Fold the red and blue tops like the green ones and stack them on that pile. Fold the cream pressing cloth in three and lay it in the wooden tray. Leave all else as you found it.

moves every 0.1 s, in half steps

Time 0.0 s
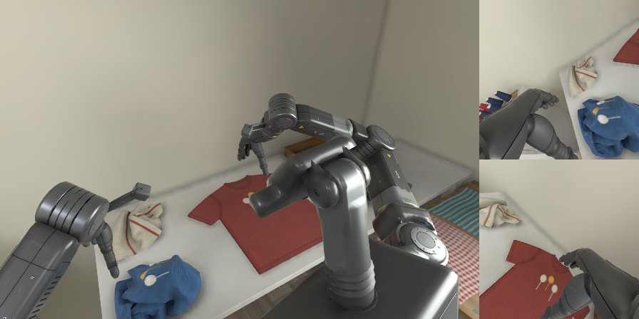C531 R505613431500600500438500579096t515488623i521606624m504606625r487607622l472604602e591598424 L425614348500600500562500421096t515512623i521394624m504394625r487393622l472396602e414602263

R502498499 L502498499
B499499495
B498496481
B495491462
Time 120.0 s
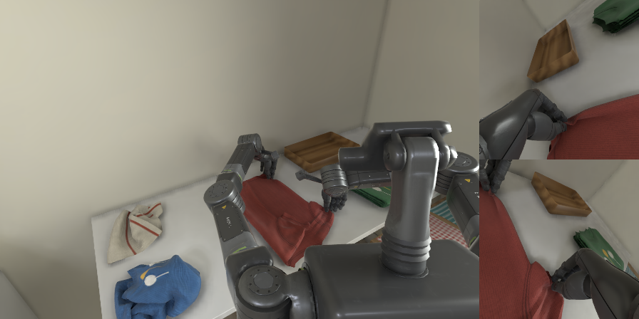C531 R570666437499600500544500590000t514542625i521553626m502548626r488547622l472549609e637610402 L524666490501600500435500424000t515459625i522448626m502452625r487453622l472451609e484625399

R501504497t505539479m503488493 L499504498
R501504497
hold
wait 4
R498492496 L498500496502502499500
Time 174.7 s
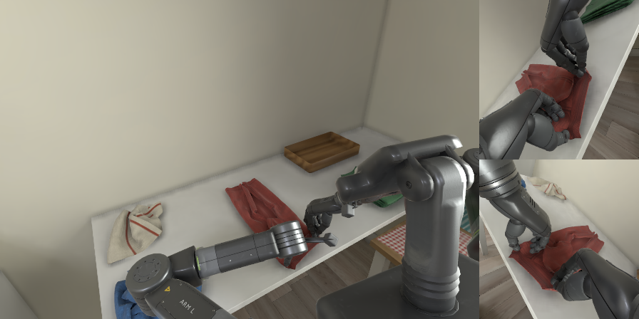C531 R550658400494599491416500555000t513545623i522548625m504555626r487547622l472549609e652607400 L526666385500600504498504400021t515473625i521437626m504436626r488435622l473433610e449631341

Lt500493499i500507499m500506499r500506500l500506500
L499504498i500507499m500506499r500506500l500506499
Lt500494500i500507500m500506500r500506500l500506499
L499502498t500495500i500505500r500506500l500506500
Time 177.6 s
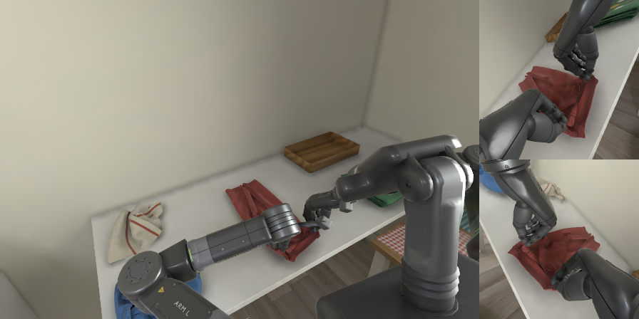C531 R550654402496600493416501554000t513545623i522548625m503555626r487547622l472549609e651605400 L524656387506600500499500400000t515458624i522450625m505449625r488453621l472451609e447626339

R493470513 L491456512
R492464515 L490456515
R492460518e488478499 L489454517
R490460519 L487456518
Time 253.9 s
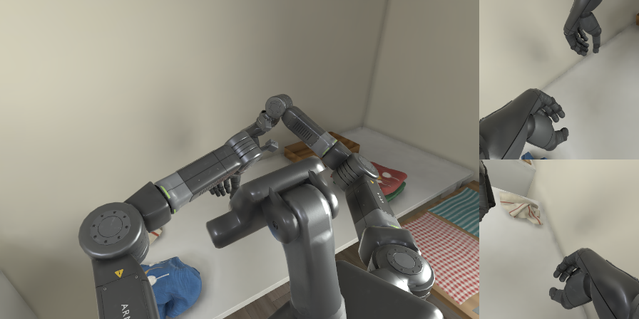C531 R501625459500600500404500529018t515530625i521563625m504563625r487564622l472566609e577614411 L486625409499600501555502416018t515470624i522436625m504437625r488436621l472434610e445586331

R487494468500502500500t500493500i500508501m500507500r500508500l500507500 L468496474t500508500i499492500m500492500r500492500l500492500
R482494458t500492500i500508501m500508500r500508500l500508500 L452494467500504500500t500508500i500492500m500492500r500492500
R481494456500502500500i500506500r500506500 L451494465500504500500
R480494454500502500500 L448494462500504500500
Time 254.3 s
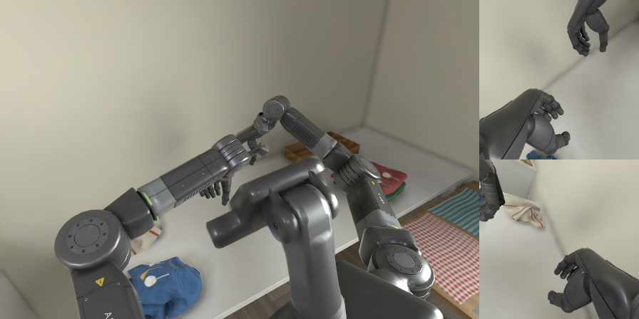C531 R498625453500600500405500530033t515523625i521571626m504571626r487571622l472574609e578614411 L479624404499600501553502415033t515477624i521429625m504429625r488428621l472426610e437586326

R479494452500504500500 L444496460500504500500
R478492446500504500500 L438494456500506500500e443500454
R475492441500504500500 L433494452499506498500
R472492436500504500500 L428492448499506498500
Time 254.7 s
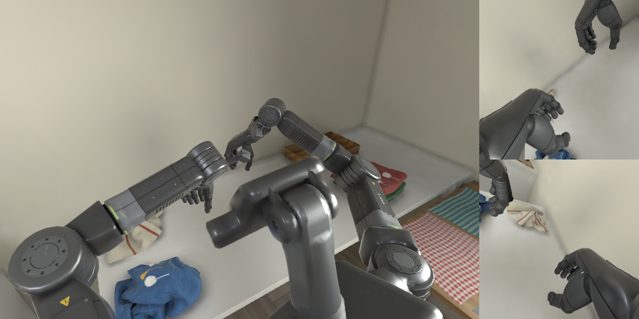C531 R494624443500600500405500532035t515522625i521571626m504572626r487572622l472574609e578615411 L467623396499600501550502413034t515478624i521428625m504428625r488428621l472426610e425587317

R470494432500504500500 L423494446500506500500
R469494430500504500500 L418492445500506500500
R467492427500504500500e485492501 L416492441498508501500e443514424
R466490425500504500500e480488502 L413492440497508499500e444516419
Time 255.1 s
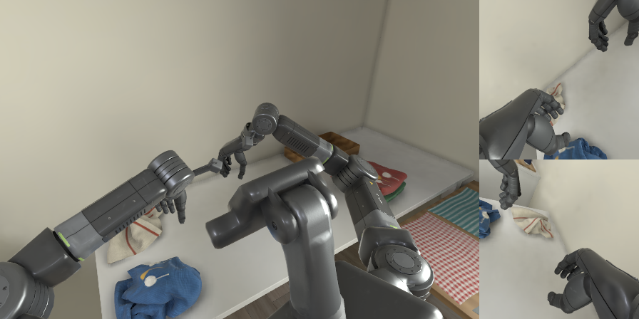C531 R488623430500600500406500535035t515522625i521572626m504572626r487572622l472574609e576615411 L452623386499600501546501411034t515478624i521428625m504428625r488428621l472426610e413590303

R465490423500504500500 L412492438500508500500e450520416
R466492425500504500500 L412494438500506500500e454524416
R466492425500504500500 L415492439500508500500e461524416
R468494429498504501500 L416494441497508499500e469524421
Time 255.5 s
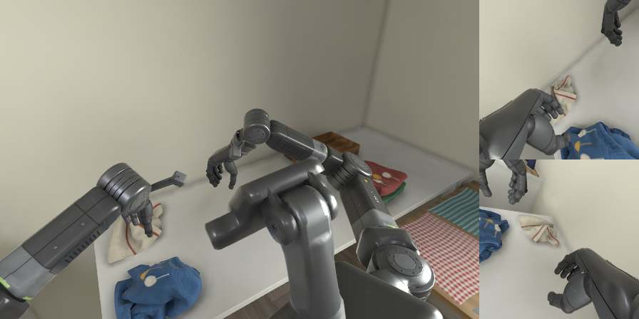C531 R482622418500600501407500538035t515522625i521572626m504572626r487572622l472574609e571613412 L437622375500600501542501409034t515478624i521428625m504428625r488428621l472426610e404594286

R469490430500504500500 L420490445500506500500e475522425
R472492436500504500500 L426494447500506500500e481522431
R474494439500504500500 L430494451500506500500e485520435
R475492445500504500500 L436494457500506500500
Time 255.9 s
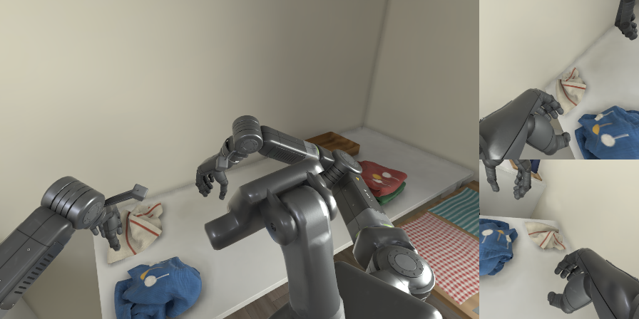C531 R475621403500600500409500541035t515522625i521572626m504572626r487572622l472574609e564610412 L419621364500600501537501407034t515478624i521428625m504428625r488428621l472426610e399598272

R479494448 L442494461500504500500
R481496453500502500500 L448496462498504501500
R483496457498502501500 L451494465498504501500
R483494461 L455494467500504500500
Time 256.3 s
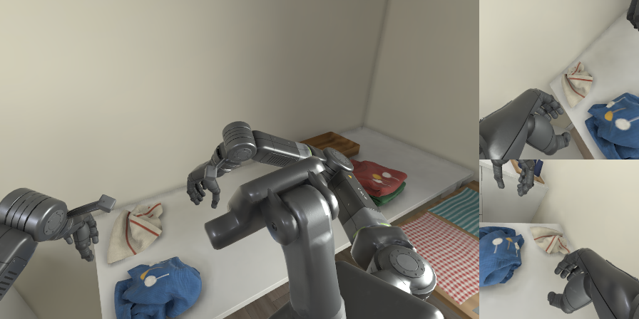C531 R471620394500600500409500542035t515522625i521572626m504572626r487572622l472574609e558608411 L408620357500600500534500406034t515478624i521428625m504428625r488428621l472426610e398601263

R486494466500502500500 L461496471500504500500
R492496477 L476496481
R499498489500502500500
hold
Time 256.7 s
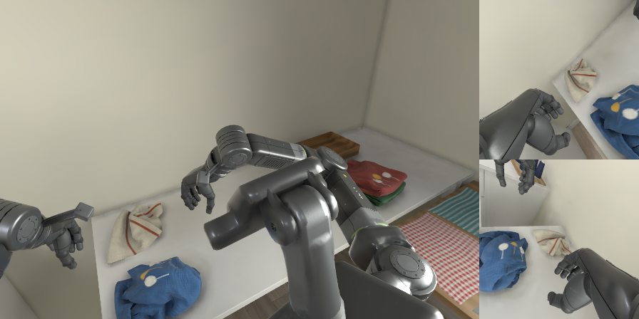C531 R468619389500600500410500543035t515522625i521572626m504572626r487572622l472574609e554607410 L403620353500600500533500406034t515478624i521428625m504428625r488428621l472426610e398602258

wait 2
L502496499
hold
R504500503
hold
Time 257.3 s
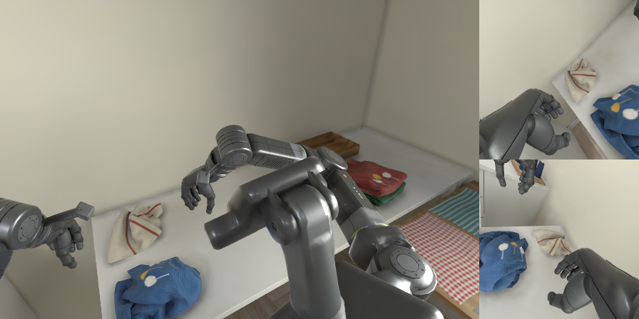C531 R468620389500600500410500543035t515522625i521572626m504572626r487572622l472574609e554607410 L403620353500600500533500406034t515478624i521428625m504428625r488428621l472426610e398602258

hold
hold
R492498502500492500500t500501500i500499500m500499500r500499500l500499500 L507498496
R481498506500486500500 L510500493
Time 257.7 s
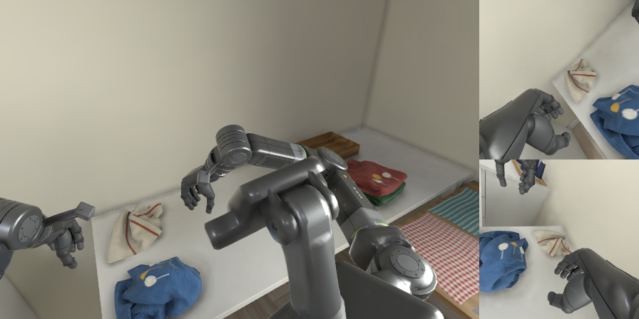C531 R467620390500600500409500541034t515522625i521571626m504571626r487572622l472574609e554607410 L403620352500600500533500406034t515478624i521428625m504428625r488428621l472426610e398602258

R471500509500482500500 L513502491
R466500509500480500500 L513504491
R465502507501478502500 L516504491
R463502507501476502500 L518506490500502500500
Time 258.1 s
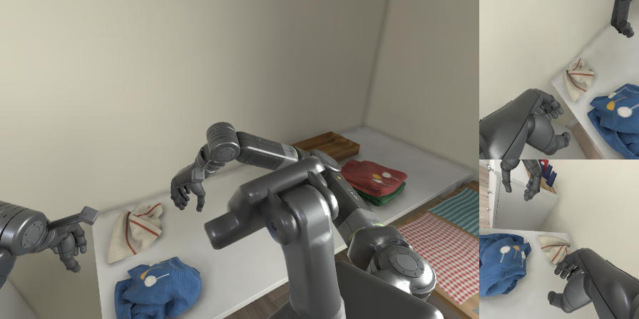C531 R461620392500600500404500529033t515523625i521571626m504571625r487571622l472573609e550608409 L405621351500600500533500406034t515478624i521428625m504428625r488428621l472426610e398603257

R460504506500476500500 L519508490
R454506504500472500500 L519510490
R452510503500470500500 L520512491
R449514503501468502500 L521516493
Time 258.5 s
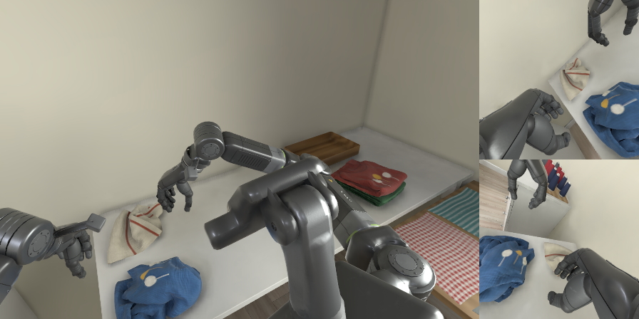C531 R451622393501600500400501509033t515523625i521571626m504571625r487571622l472573609e543610408 L409623349500600500532500405034t515478624i521428625m504428625r488428621l472426610e398604255

R449516498501466502500 L522520495500502500500
R448518496501464502500 L522522495e500504491
R448520492498464501500 L523524497500502500500e500504496
R449522489498464501500 L524524498e499506498
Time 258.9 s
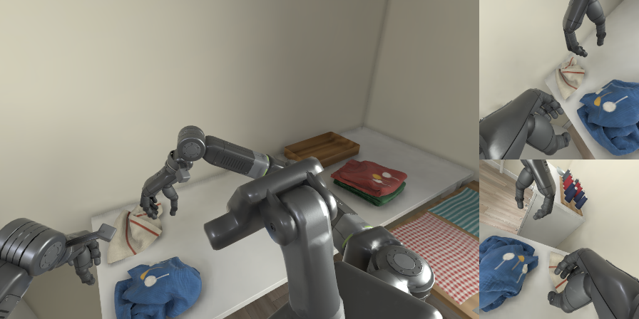C531 R440626392501600500401501485033t515523625i521571626m504571625r487571622l472573609e534613405 L413628348500600500531500405034t515478624i521428625m504428625r488428621l472426610e398605253

R451522486501464502500 L523526501500502500500e499506503
R452522483501464502500 L522526504
R456524478501466502500 L519526506
R460524476501470502500 L519526506500502500500
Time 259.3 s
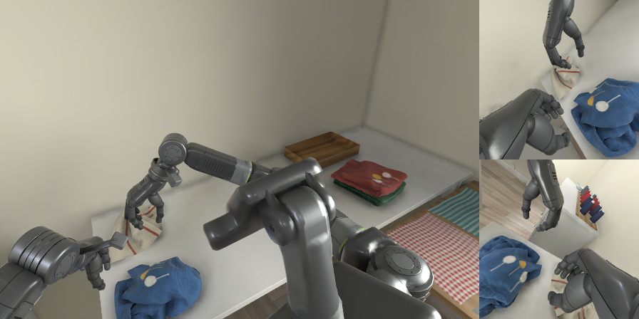C531 R432631389500600500407500464033t515523625i521571626m504571625r487571622l472573609e523615399 L416633349500600500530500405034t515478624i521428625m504428625r488428621l472426610e398606254

R464528476501474502500 L517528507
R467532477499480503500 L518528508
R469534476499482503500 L518528508
R471536477498484501500e468506474 L516528509
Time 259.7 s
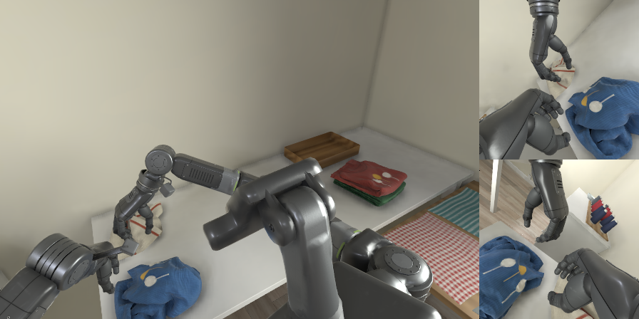C531 R424637384499600500413499450033t515523625i521571626m504571625r487571622l472573609e516617394 L419639351500600500529500404034t515478624i521428625m504428625r488428621l472426610e397608255

R474534478500486500500e473498476 L515528508
R476534481501486502500e477494478 L515528508
R478532480499488503500e477496478 L515526508
R482530483499488503500e478496480 L513522507
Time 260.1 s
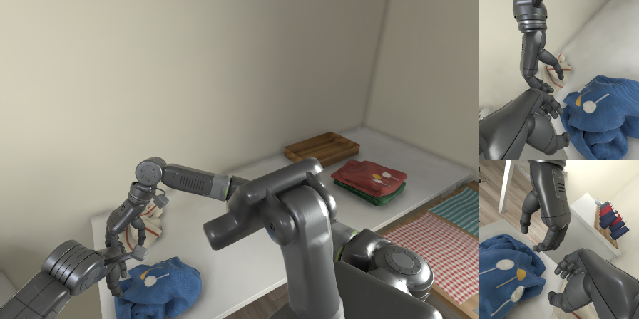C531 R419644380499600499419499442033t515523625i521571626m504571626r487571622l472573609e512616390 L422645352500600500530500404034t515478624i521428625m504428625r488428621l472426610e397609257

R489518488e482496487 L509512504
L505504502
R502496499500500500500
hold
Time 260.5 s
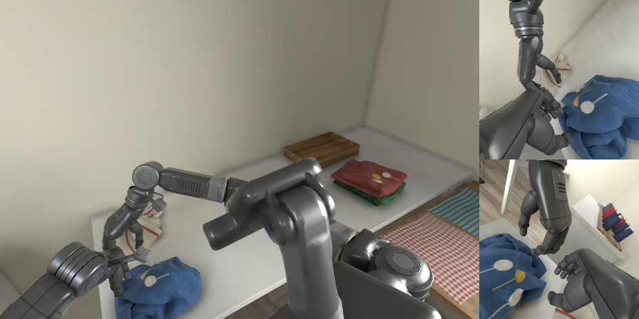C531 R417647379499600499420498439033t515523625i521571626m504571625r487571622l472573609e510616388 L422647353500600500529500404034t515478624i521428625m504428625r488428621l472426610e397610258

hold
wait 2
L503498501
L504498503
hold
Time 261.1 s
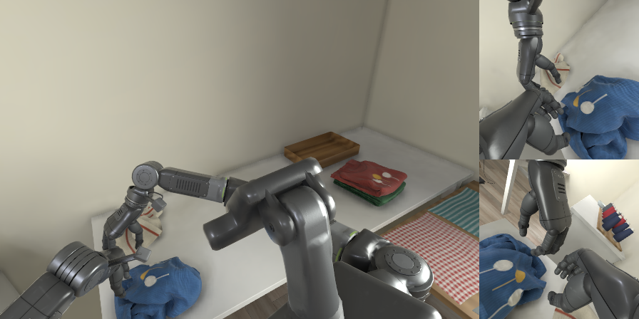C531 R417647379499600499420498439033t515523625i521571626m504571625r487571622l472573609e510616388 L422647353500600500529500404034t515478624i521428625m504428625r488428621l472426610e397610258

L504498503
hold
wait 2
R504504500500502500500 L503502501497500499500i500501500r500504500l500503500
R506512499500506500500 L504508503495500498500t501491499i500505499m500503499
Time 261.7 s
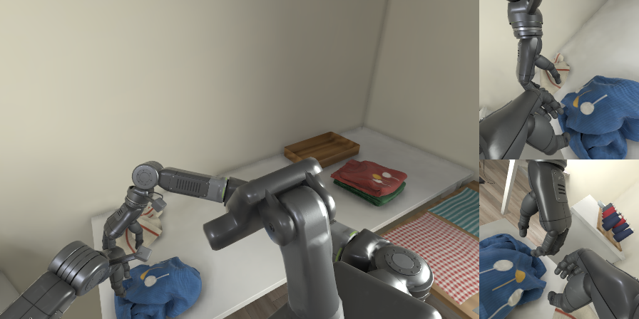C531 R417647379499600499420498440033t515523625i521571626m504571625r487571622l472573609e510616388 L423647353500600500529500404034t515478624i521428625m504428625r488428621l472426610e397610259

R506520499500508500500e513506511 L505512504493500499500t500498500i500502500m500503500r500501500l500502500
R506522499500510500500e514502513 L505514504493500499500t501493499i500504499m500502499r500501500l501501500
R507524501500512500500e514506513 L505516504492500498500t501483495i499510498m500506499
R506528499500512500500e512512509 L505520504492500498500t500499500i500501500m500501500
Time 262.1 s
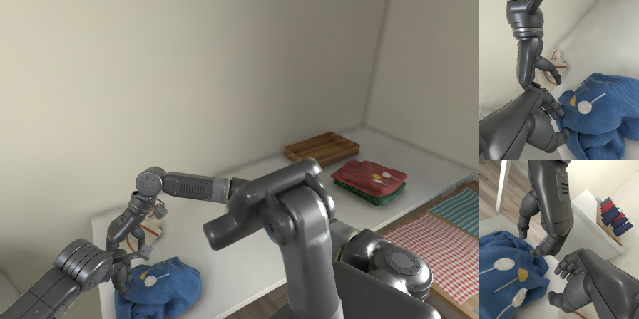C531 R418652379499600499416499445033t515523625i521571626m504571625r487571622l472573609e513617391 L423651354502600495529494405020t516469623i521434624m504432624r488431621l473429610e397611262

R506532499501512502500 L504524503492498498500t500492498i500504499m500503499
R504532500499510503500 L504526503493498499500t499511503i500494502m500498501
R504532500 L503526501495500498500i500496501
R502530499500504500500 L503524501i500496501
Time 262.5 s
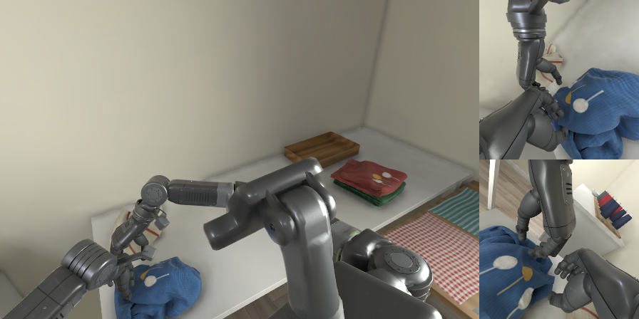C531 R418658379498600499413498451033t515523625i521571626m504571625r487571622l472573609e515621393 L423656354503599490530489405023t515471624i521433625m504433625r488431621l473429610e397612264

R502528499 L502522499
R504524498500500500500 L502522499
R504520500 L502520499
R503518501 L503516501
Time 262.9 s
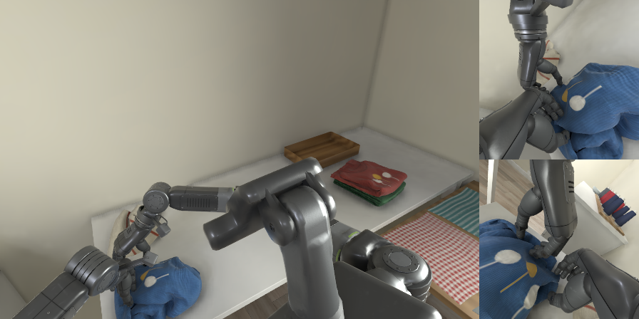C531 R418663379498600499413498451033t515523625i521571626m504571625r487571622l472573609e516624393 L423660354503599489530489405027t515474624i521432625m504432625r488431621l473429610e397614264

hold
hold
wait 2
R504498498 L502498499
R504502498
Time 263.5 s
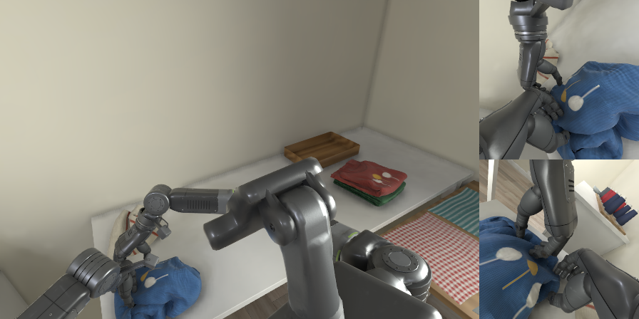C531 R418665379498600499413498451033t515523625i521571626m504571625r487571622l472573609e516625393 L423662355503599490529489405027t515474624i521432625m504432625r488431621l473429610e397615264

R504504498
R503504501
R503504501
R502504499
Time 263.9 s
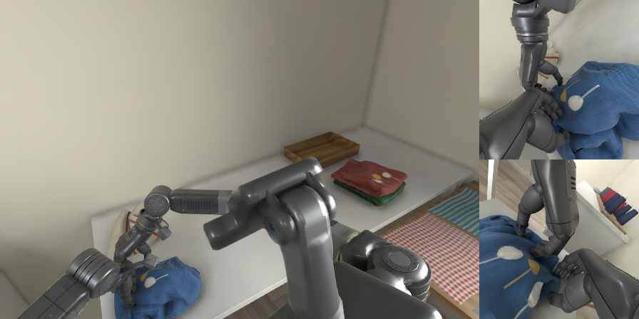C531 R418666379498600499413498451033t515523625i521571626m504571625r487571622l472573609e516625393 L423662354503599490530489405027t515474624i521432625m504432625r488431621l473429610e397615264

R502506499
hold
Rt500501499i500500499
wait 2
Rt500503500i500498500m500497500r500497500l500498500
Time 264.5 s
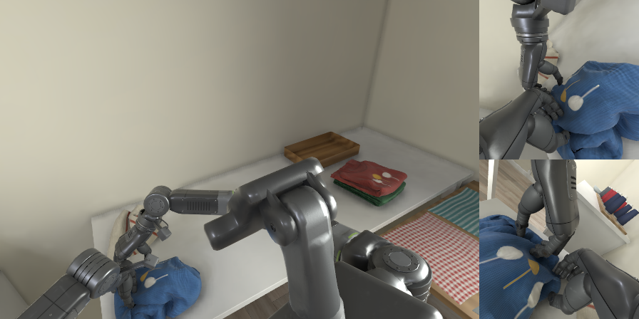C531 R418666379498600499413498451033t515522624i521570625m504570625r487571622l472573609e515625393 L423662354503599489530489405027t515474624i521432625m504432625r488431621l473429610e397615264

R504504500t500504500i500497500m500495500r500494500l500495500
Rm500495500
Rt500505500i500497500m500495500r500494500l500495500
Ri500497501m500495500r500494500l500494500
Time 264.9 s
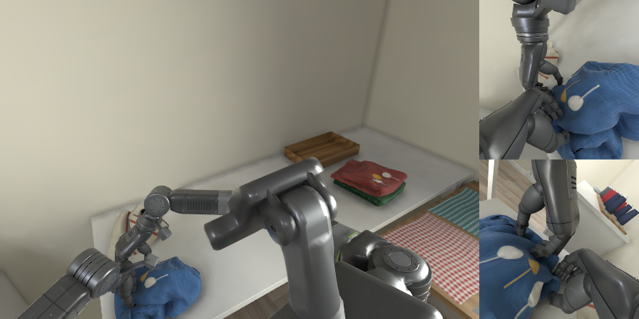C531 R418666379498600499413498451029t515523624i521568625m504565625r487566622l472569609e516625393 L423662354503599490530489405027t515474624i521432625m504432625r488431621l473429610e397615264

R502504499t500505500m500495500r500494500l500494500
Rt500505500i500496500m500495500r500494500l500494500
Rt500506500i500494500m500495500r500494500l501494500
Rt500506500i500494500m500495500r500494500l501494500
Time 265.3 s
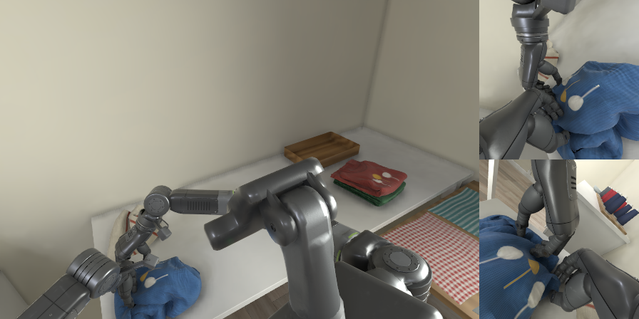C531 R418666379498600499413498451020t515526625i521563625m504559625r487557622l472561610e516625393 L423662354503599490530489405027t515474624i521432625m504432625r488431621l473429610e397615264

Rt500507500i500495500m500495500r500494500l500494500
R502504499t500507500i500494500m500495500r500494500l500494500
Rt500508500i500494500m500495500r500494499l500494500
Rt500509499i500494500m500494500r500495499l500494500
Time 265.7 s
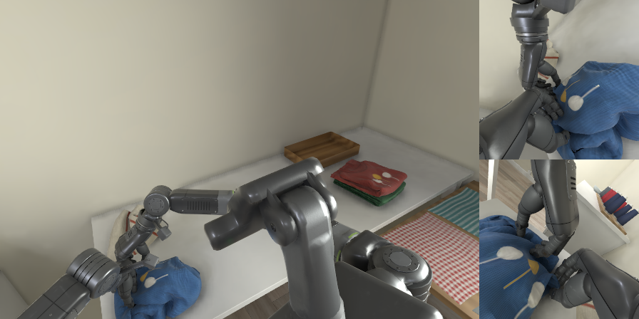C531 R418666379498600499413498451010t515530626i521556626m504553626r487550622l472553610e515625393 L423662354503599490530489405027t515474624i521432625m504432625r488431621l473429610e397615264

Rt500510499i500493499m500494499
R504504500t500510499i500493499m500495500
Rt500507499i500493498m500496499
R503504501t502520493i499490496m501494497
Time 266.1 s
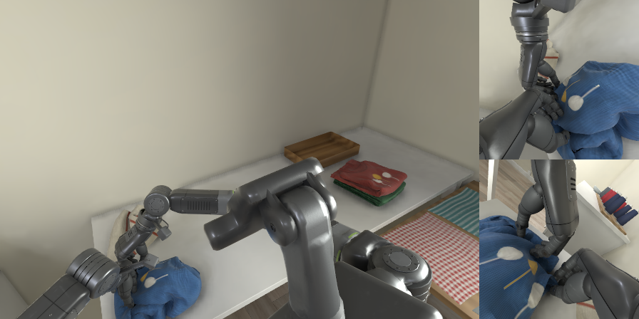C531 R418666379498600499413498451003t515534626i522552626m503550627r487547621l472549610e516625393 L423662354503599490530489405027t515474624i521432625m504432625r488431621l473429610e397615264

Rt503533486i498482493m502490495
Rt505543478i497477489m502487492
Rm501487493
R504504500
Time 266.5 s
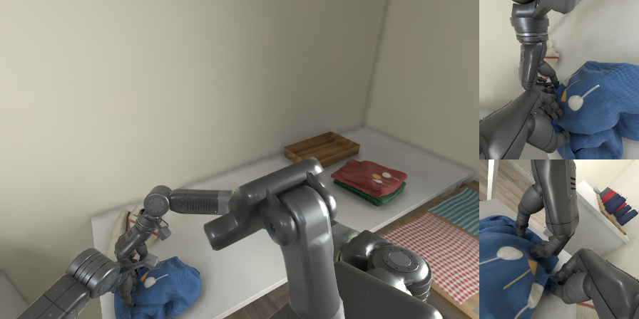C531 R418666379498600499413498451000t515535626i520551626m504550626r487547621l472549610e516625393 L423662354503599490530489405027t515474624i521432625m504432625r488431621l473429610e397615264

hold
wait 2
Lt500498500i500502500m500502500r500502500l500502500
Lt500495500i500505500m500505500r500505500l500504500
Ll500504500
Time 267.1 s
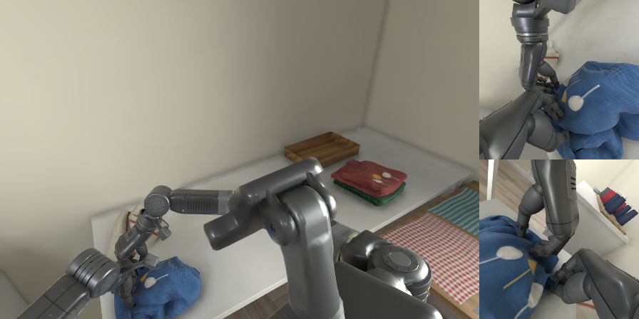C531 R418666379498600499413498451000t515536625i521551626m503550627r487547621l472549610e516625393 L423662354503599490530489405021t515471624i521435625m504435625r488434621l473431610e397615264

Lt500495500i500505500m500505500r500505500l500505500
Lt500496500i500505500m500505500r500505500l500505500
Lt500496500i500505500m500505500r500505500l500506500
Lt500496500i500505500m500505500r500505500l500506500
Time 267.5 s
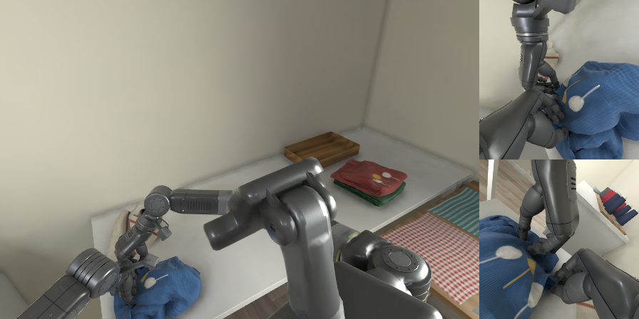C531 R418666379498600499413498451000t515536625i521551626m503550627r487547621l472549610e516625393 L423662354503599490530489405011t515467624i521440626m504441625r488440621l473438610e397615264

Lt500496500i500506500m500505500r500505500l500506500
Lt500496500i500506500m500505500r500505500l500506500
Lt500496500i500506500m500505500r500505500l500506500
Lt500496500i500506500m500505500r500505500l500506500
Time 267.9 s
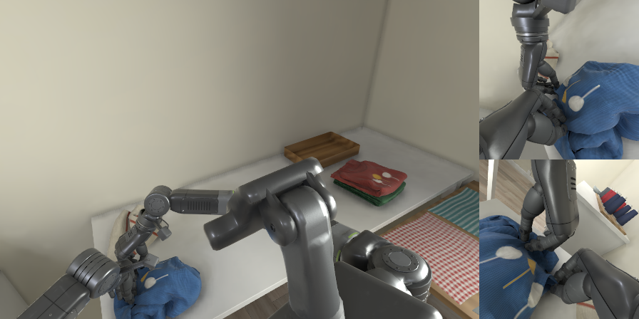C531 R418666379498600499413498451000t515536625i521551626m503550627r487547621l472549610e516625393 L423662354503599490530489405000t515462624i521447626m504447626r488446622l472445610e397615264

Lt500495500i500506499m500506500r500505500l500506500
Lt500495500i500506499m500506500r500505500l500505499
Lt500494499r500504500
Lt500493499
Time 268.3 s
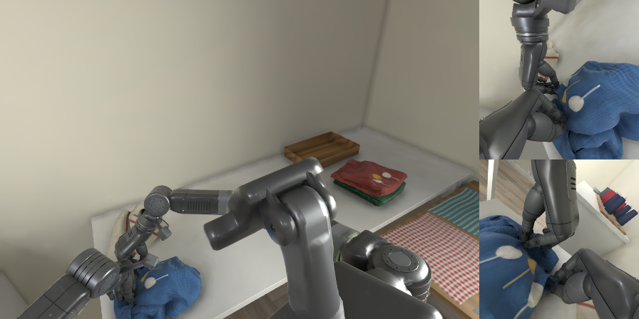C531 R418666379498600499413498451000t515536625i521551626m503550627r487547621l472549610e516625393 L423662354503599490530489405000t515461625i522449626m504452626r488452622l472451609e397615264

Lt501491497i499506498m500502498
Lt503477491i498513495m500506496
Lt505465483i497520491m501509495
Lt506462479i497523489m501510494
hold
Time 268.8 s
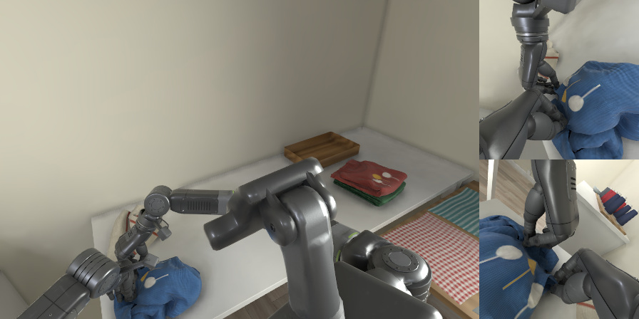C531 R418666379498600499413498451000t515536625i521551626m503550627r487547621l472549610e516625393 L423662354503599490530489405000t514453623i521453624m505452626r488453622l472451609e397615264

Lt506469482
Li497518491
Lm499513493
hold
hold
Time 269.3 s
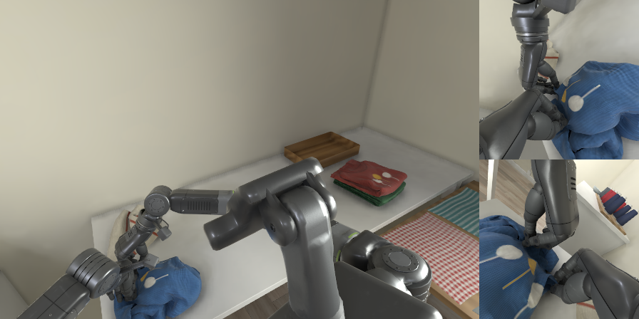C531 R418666379498600499413498451000t515536625i521551626m503550627r487547621l472549610e516625393 L423662354503599490530489405000t513452623i522454624m504451626r488453622l472451609e397615264

hold
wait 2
R504494500 L502490499503500501500
R504482500500502500500 L504482500
R504470500 L504474500504500503500
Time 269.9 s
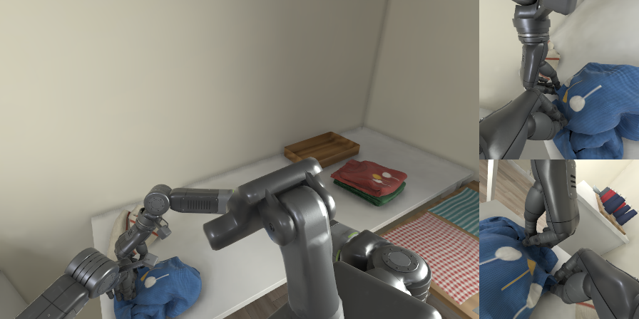C531 R418665379498600499412498452000t515536625i521551626m503550627r487547621l472549610e516625393 L423660355503600491530490405000t513452623i522454624m504451626r488453622l472451609e397615263

R504462500 L504470500504500503500
R506456499498504501500 L504466500505500502500
R508452498 L504464500505500502500
R509450500499508503500 L504460500505502502500e501482493
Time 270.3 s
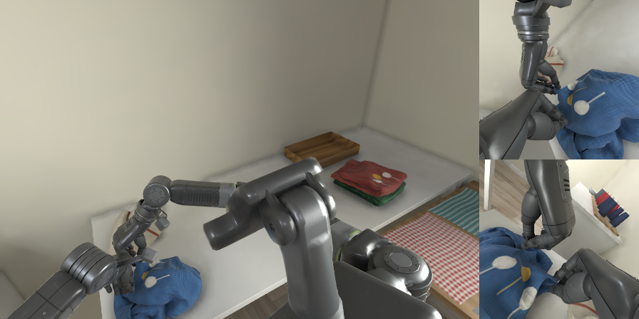C531 R419656379498600498411497454000t515536625i521551626m503550627r487547621l472549610e517621394 L424654355502600494530494405000t513452623i522454624m504451626r488453622l472451609e397613263

R509446500499510503500 L505456502505502502500
R511444503499514503500 L505450502506504503500t502505502i500496501m500498499r500496500l500496500
R514442504499516503500 L506450503505506502500t501506501i500495501
R516442505499518503500e521466514 L505448504507508501500i501496501m499498500r500497500
